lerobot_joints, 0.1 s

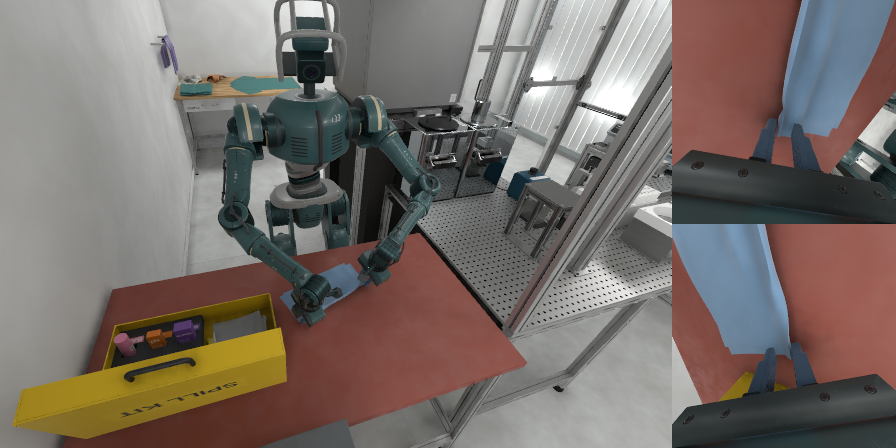R joints 60 16 -80 53 73 -95 -70, 478 -158 24, -35 -12 -93, 89 28 -37, 22. L joints 55 25 -81 79 81 -84 -21, 399 87 26, -35 -12 -93, -89 -28 37, 22. Torso joints 481. Base. Camera 1075 -289 843, -75 29 -60, 33 94 4
{"right_j1.pos": 60.1, "right_j2.pos": 16.1, "right_j3.pos": -80.2, "right_j4.pos": 53.4, "right_j5.pos": 73.2, "right_j6.pos": -94.5, "right_j7.pos": -70.2, "right_grip.pos": 20, "left_j1.pos": 55.1, "left_j2.pos": 24.7, "left_j3.pos": -81.1, "left_j4.pos": 78.8, "left_j5.pos": 81.0, "left_j6.pos": -84.4, "left_j7.pos": -20.8, "left_grip.pos": 20, "t1.pos": 480.5, "forward.pos": 0.0, "left.pos": 0.0, "turn_left.pos": 0.0}

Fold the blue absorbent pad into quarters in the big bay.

{"right_j1.pos": 60.3, "right_j2.pos": 15.9, "right_j3.pos": -80.1, "right_j4.pos": 53.1, "right_j5.pos": 73.3, "right_j6.pos": -94.7, "right_j7.pos": -70.3, "right_grip.pos": 20, "left_j1.pos": 55.3, "left_j2.pos": 24.7, "left_j3.pos": -81.0, "left_j4.pos": 78.7, "left_j5.pos": 81.1, "left_j6.pos": -84.6, "left_j7.pos": -20.8, "left_grip.pos": 20, "t1.pos": 480.6, "forward.pos": 0.0, "left.pos": 0.0, "turn_left.pos": 0.0}
